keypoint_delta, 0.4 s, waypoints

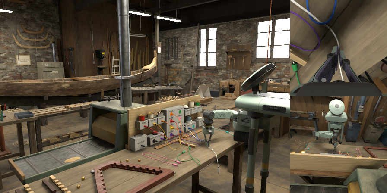R 494 675 1709, 0 100 0, 100 0 -8, 3. Base. Camera 698, 0 16 99, 100 2 0

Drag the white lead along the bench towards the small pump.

R548437551506499500497499500
